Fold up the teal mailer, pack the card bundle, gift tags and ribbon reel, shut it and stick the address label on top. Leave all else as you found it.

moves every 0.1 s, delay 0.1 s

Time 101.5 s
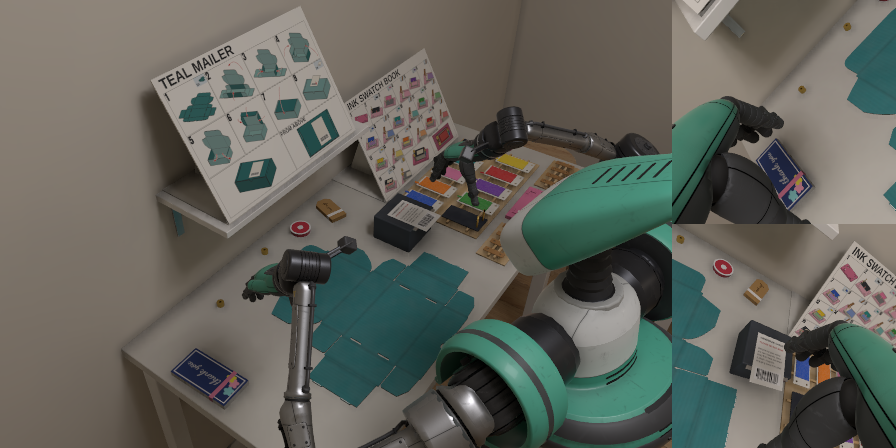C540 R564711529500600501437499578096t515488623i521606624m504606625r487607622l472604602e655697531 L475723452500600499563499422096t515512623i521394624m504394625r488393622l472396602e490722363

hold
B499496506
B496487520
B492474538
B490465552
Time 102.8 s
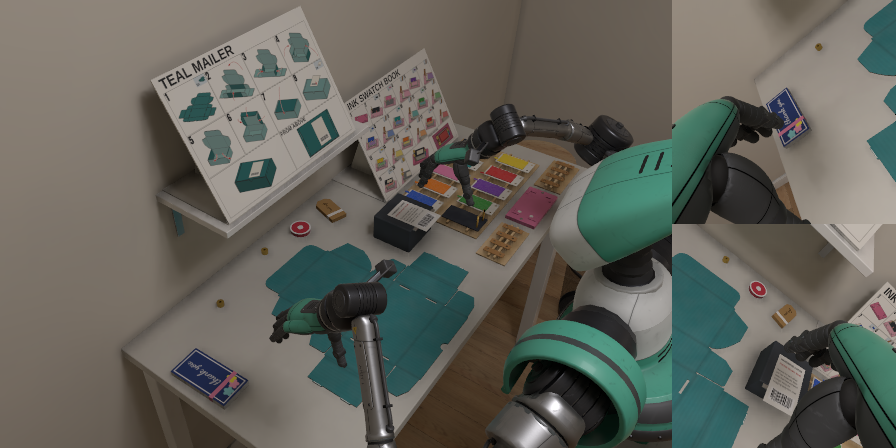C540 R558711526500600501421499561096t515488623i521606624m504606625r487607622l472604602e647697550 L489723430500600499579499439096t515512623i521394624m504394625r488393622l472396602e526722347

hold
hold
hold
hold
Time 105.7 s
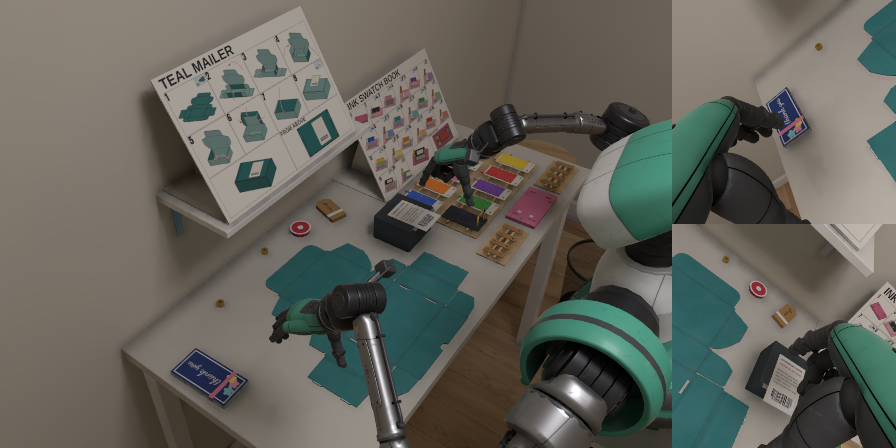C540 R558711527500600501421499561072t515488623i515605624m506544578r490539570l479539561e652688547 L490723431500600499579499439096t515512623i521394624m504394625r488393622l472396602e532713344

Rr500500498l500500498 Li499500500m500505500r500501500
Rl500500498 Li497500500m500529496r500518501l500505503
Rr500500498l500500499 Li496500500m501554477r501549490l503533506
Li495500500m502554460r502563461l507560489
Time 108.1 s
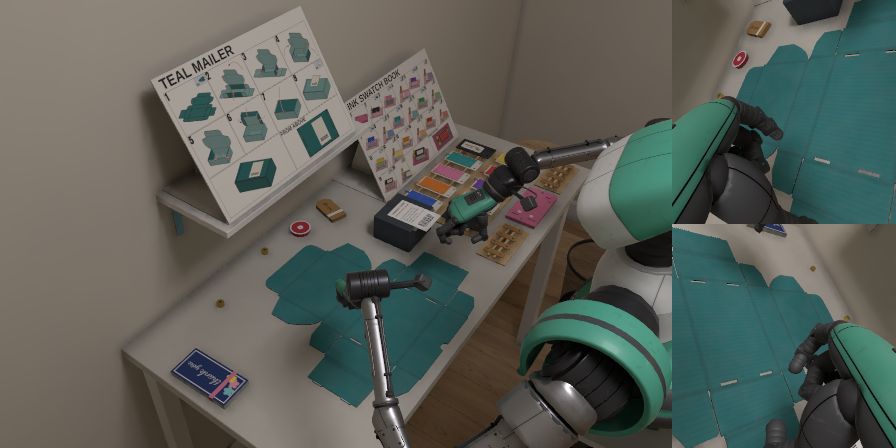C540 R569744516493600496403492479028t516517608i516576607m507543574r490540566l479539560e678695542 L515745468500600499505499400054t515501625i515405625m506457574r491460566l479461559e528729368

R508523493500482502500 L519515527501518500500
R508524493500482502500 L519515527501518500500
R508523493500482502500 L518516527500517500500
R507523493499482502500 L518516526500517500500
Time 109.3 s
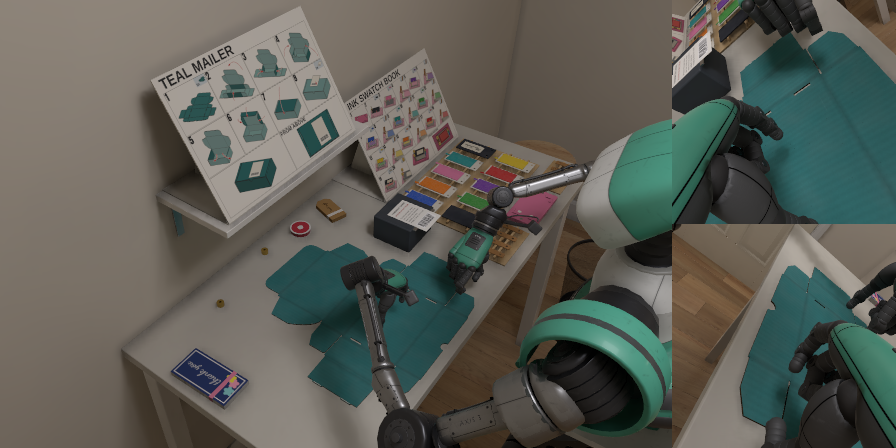C540 R575771511491599489439486422028t517517607i516576607m507543574r490540566l479539560e671704543 L529766488500600500441500419054t515501625i515405625m506457574r491460566l479461559e530734391

L500502499
hold
hold
R499509501500499499500 L498513499
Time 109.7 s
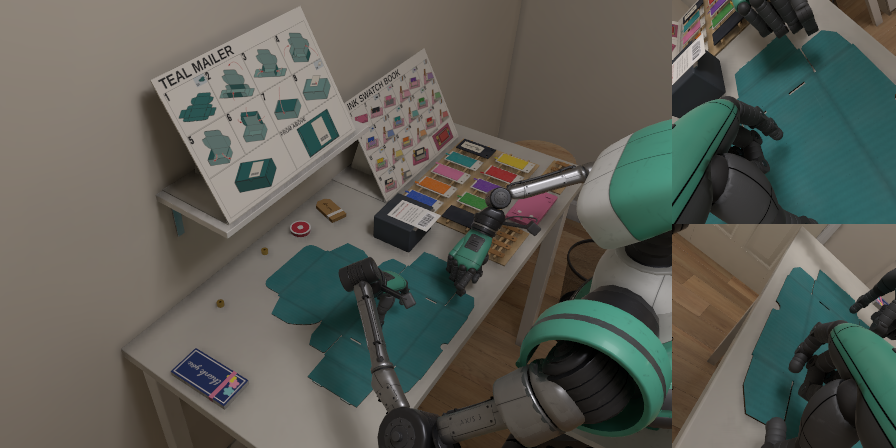C540 R575772511491599489440486421028t517517607i516576607m507543574r490540566l479539560e671705543 L529767488500600500440500420054t515501625i515405625m506457574r491460566l479461559e530734391

R497517502 L497524498
R498518501 L498525497499499499500
R499513501 L499516499
R500511500 L500512499500500500500
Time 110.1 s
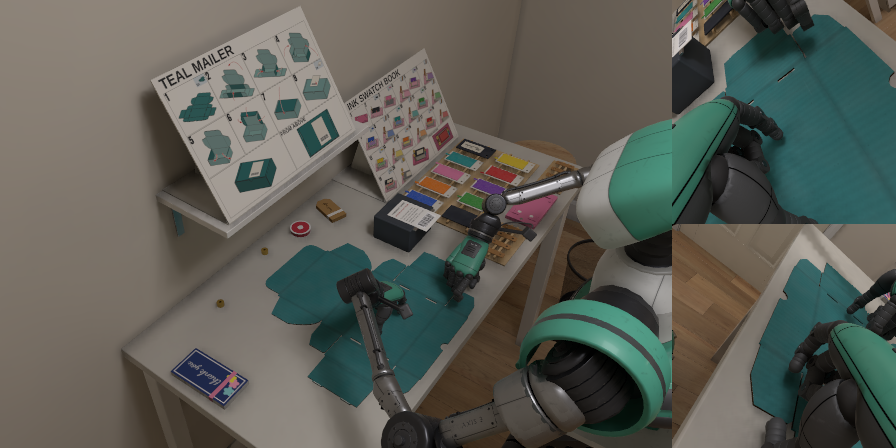C540 R574778511492599489441486421028t517517607i516576607m507543574r490540566l479539560e668708542 L528776487501600500440500420054t515501625i515405625m506457574r491460566l479461559e532737390

R500509500 L501510500
R500506500 L500509499
R500503500 L500509499t499499500
hold
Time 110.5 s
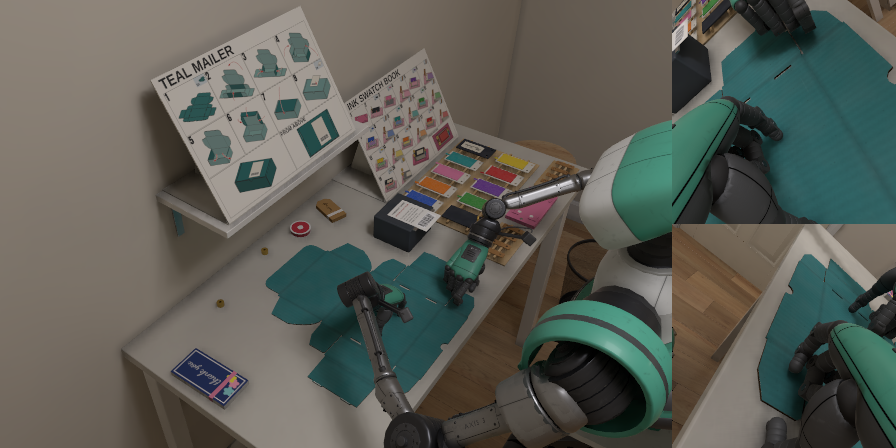C540 R574780511492599489441487421028t516517606i516576607m507543574r490540566l479539560e668709542 L528776488500600501440501420055t515502624i515406625m506457574r491460566l479461559e533737391

Lt499498500
L500510499
R498504499 L500513499
R497505498 L500516499t499497500
R495505496 L499517499t499496501
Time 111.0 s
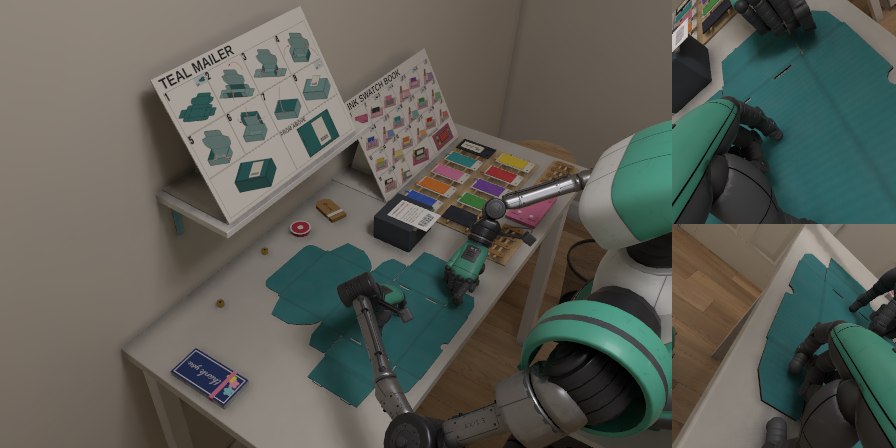C540 R574780511492599490441487421028t516517606i516576607m507543574r490540566l479539560e667709542 L528776488500600501440501420056t515503624i515407625m506457574r491460566l479461559e533737391

R494505494 Li500498500
R493505493
R494504494 Lt499495501
R495498496 Lt499494501i500497500
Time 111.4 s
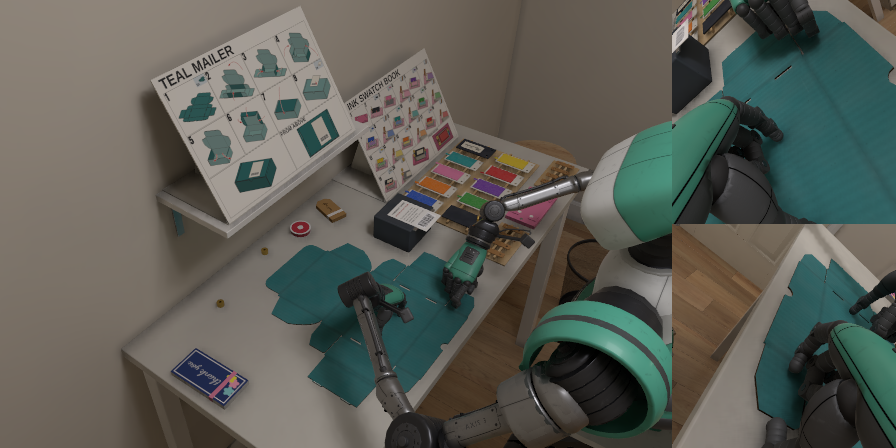C540 R572780509492599490441487421028t516517607i516576607m507543574r490540566l479539560e666710542 L529776488500600501440501420056t515503624i515407625m506457574r491460566l479461559e533737391

R496493496t500501500
R495487496 Lt499493501
R495485495 Li500496500
R494485494t500504498
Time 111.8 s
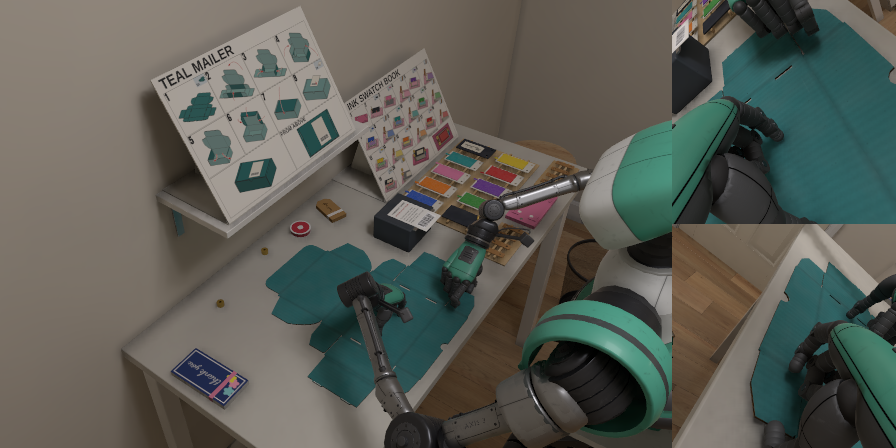C540 R572777508492599490441487421030t517514608i516576607m507543574r490540566l479539560e666708543 L528776488500600501440501420055t516503624i515407626m506457574r491460566l479461559e533737391

R493486492e497494502 Lt498492501
R492487491t499505497 Lt499495501i500497500
R492490491 Lt499492501i500503500m500500499r499500499
R498497498t499505497 Lt500487501i500510500m500500497r500500497l500499498
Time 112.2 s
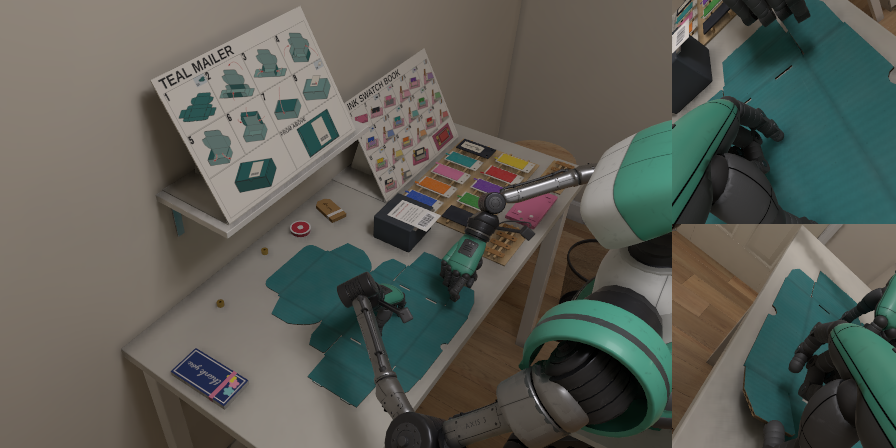C540 R570771507492599490440487421029t517516607i516576607m507543574r490540566l479539560e665706543 L528776488500600501440501420055t516502624i515407626m506457574r491460566l479461559e533737391

R504505507t499505498 Lt500479501i501517500l501500497
R508516513 Lt500478501i501518501m500500497r500500497l501499497
R508522514t500499500 L499517498t500481501i501515501m500500497r500500497l501499497
R505524510t500497501 Lt500484501i500512501m500500497l500500498
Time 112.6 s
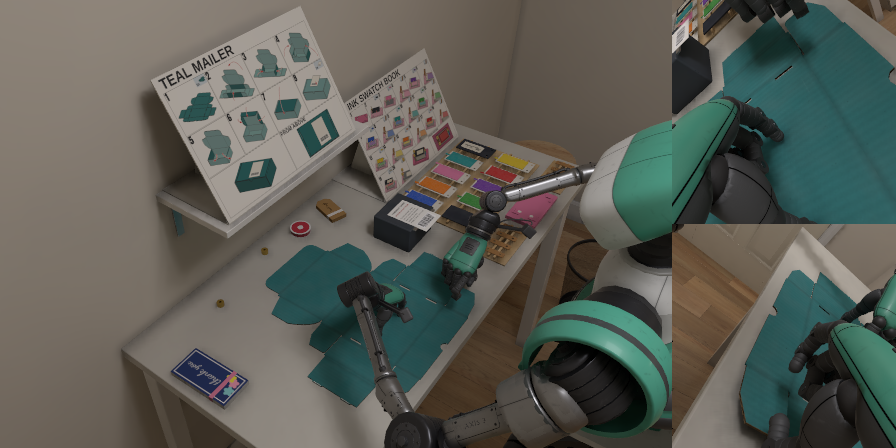C540 R573774509492599489441486421024t516521605i516576607m507543574r490540566l479539560e668707543 L528776488500600501440501420055t516502624i515408626m506457571r490460563l479461556e533737391

R500522504 Lt500486501i500510501m500500497r500500497l500500498
R495515497 Lt500488501i500509501m500500497r500500497l500500498
R492507493 Lt500489501i500508501m500500497l500499498
R491504490t501499500 Li500507501m500500497r500499497l500499498
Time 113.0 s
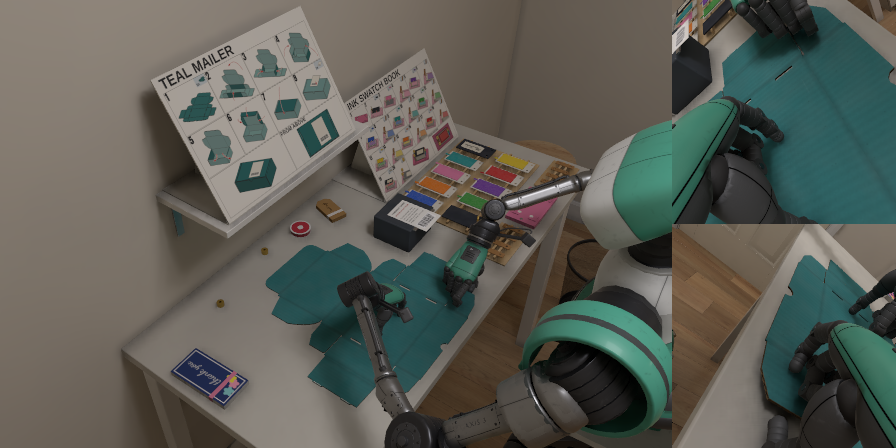C540 R573780510492599489441486421027t516518606i516576607m507543574r490540566l479539560e666709542 L529776488500600501440501420054t515502624i515408626m506457567r490460560l479460554e533737391

R491502490t501498501 Lt500490501m500500497l500499498
R492497492 Lm500499498
R493491494 Lt500489501i501508500r499499499l500499499
R492482492 Lt500488501m500498499
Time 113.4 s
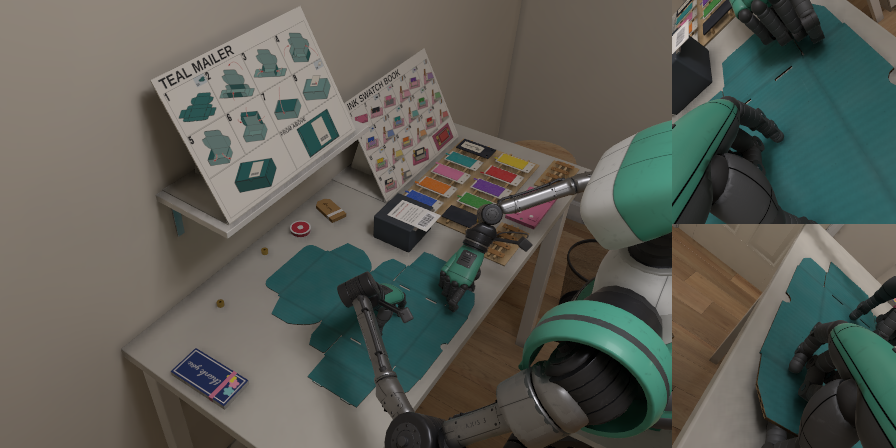C540 R570779506492599489441487421028t516517607i516576607m507543574r490540566l479539560e664710542 L529776488500600501440501420055t515502624i515408626m506456564r491459557l478459551e533737391

R489476489e494492504 Lr499499499
R485477483t500501499e489494504 Lt500489501i500507501r500499499
R482483479e484498502 Lt500491501i500505501m500500501r500499500
R480491476 Lt500493501i500503501m500501502r500500501l501501501
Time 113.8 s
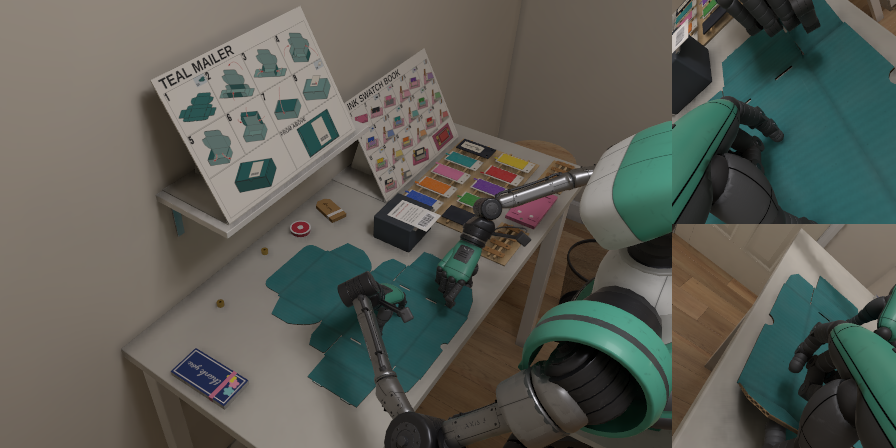C540 R565770499492599489441486421028t517517607i516576607m507543574r490540566l479539560e660708544 L529776488500600501440501420056t516502624i515408626m506455563r490458556l478458551e533737391

R480499476 Lt500495500i500502500m500501503r500500503l501501502
R481508476 Li500501500m500501504r500501503l501501503
R482515478t499501499 Lt500496500m500501504r500501504l500501503
R485519483 Lm500501504r500501503l500501503
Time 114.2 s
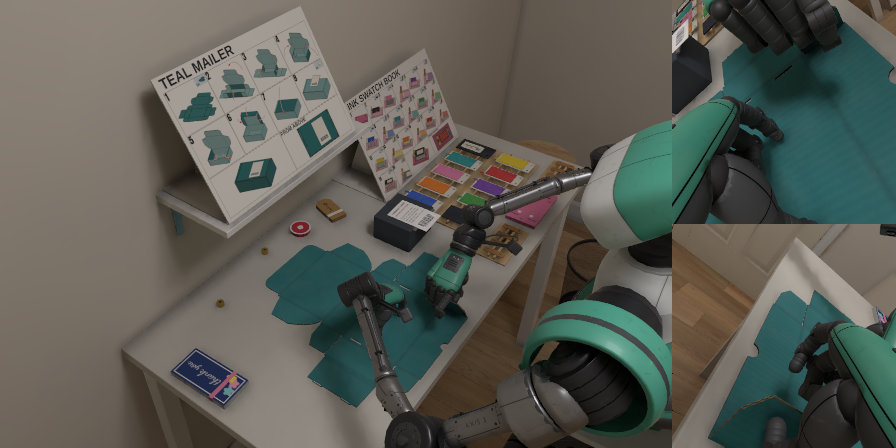C540 R558771490492599489441486421028t517517606i516576607m507543574r490540566l479539560e650712542 L528776488500600501440501420055t516502624i515407625m506456566r490458559l479459553e533737391

R489519489t499500500 Lt500497501i500500501m500500504r500501503l500501503
R494516494 Lm500500503
R496512497 Lr500500502l500500502
R497507500 Lm500500502
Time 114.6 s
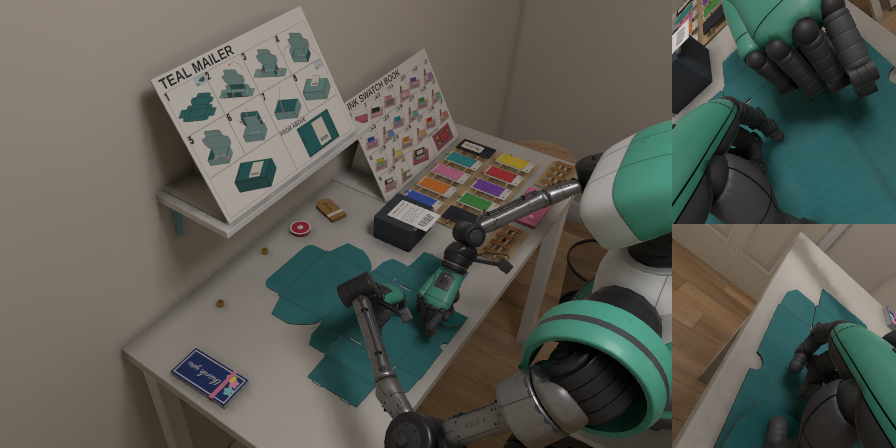C540 R555778485492599489441486421027t516518606i516576607m507543574r490540566l479539560e646716541 L528776488500600501440501420055t516502624i515408626m506456571r490460563l478461557e533737391

R498505501 Lt500494501i500502500m500500501
Lt500490501i500506500m500500498r500500498l501500499
Lt500489501i500507500m500500497r500500497l501499498
Rt500499500 Lt500490501i500506500m500500497
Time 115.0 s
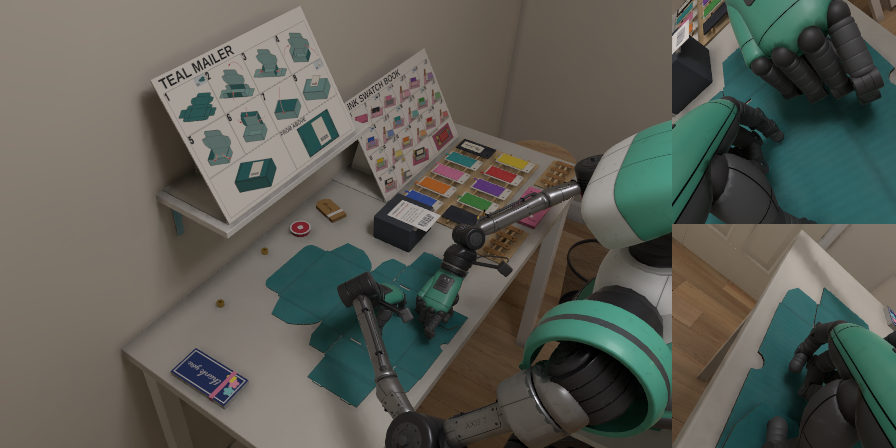C540 R555778485492599489441487421027t516518606i516576607m507543574r490540566l479539560e646716541 L529776488500600501440501420055t515502624i515408626m506456570r490459562l479460557e533737391

R499503502 Lt500492501i500504501m500500497r500500497l500500498
R502492506 Lt500493501i500503501m500500497r500499498l500500498
R506480511 Lt500495501i500502501m500500499r500499499l500500499
R510473517e517483508 Li500501500m500500501r500500501
